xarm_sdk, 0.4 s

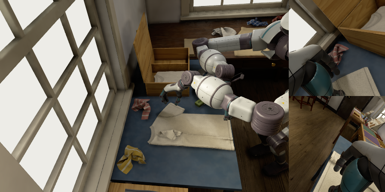R 549 64 97, 1 5 -100, 38 92 5, 40, tips 22 28 153, 30 88 155, 6 89 155. L 822 -142 109, 11 7 -99, -74 67 -3, 43, tips 21 -27 153, 30 -90 154, 6 -92 154. Base. Camera 1153 883 1156, -12 -73 -67, -96 26 -11
right.set_servo_cartesian([549.0, 63.8, 97.3, 177.0, -0.6, 157.6])
right.set_gripper_position(288)
right.move_thumb(21.7, 27.8, 153.3)
right.move_index(29.7, 88.2, 154.8)
right.move_middle(5.7, 88.8, 154.9)
left.set_servo_cartesian([821.9, -142.0, 109.2, -178.2, 7.2, -131.7])
left.set_gripper_position(309)
left.move_thumb(21.4, -27.1, 152.9)
left.move_index(29.8, -89.8, 154.5)
left.move_middle(5.8, -91.7, 154.2)
base.move(0.0, 0.0, 0.0)

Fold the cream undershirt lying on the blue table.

right.set_servo_cartesian([541.2, 46.8, 93.1, 177.1, -0.7, 157.6])
right.set_gripper_position(287)
right.move_thumb(21.5, 27.9, 153.2)
right.move_index(29.7, 88.6, 154.8)
right.move_middle(5.6, 89.2, 155.0)
left.set_servo_cartesian([815.3, -156.8, 105.3, -178.6, 3.7, -146.6])
left.set_gripper_position(315)
left.move_thumb(21.3, -25.8, 153.0)
left.move_index(29.8, -90.4, 154.6)
left.move_middle(5.8, -90.3, 154.2)
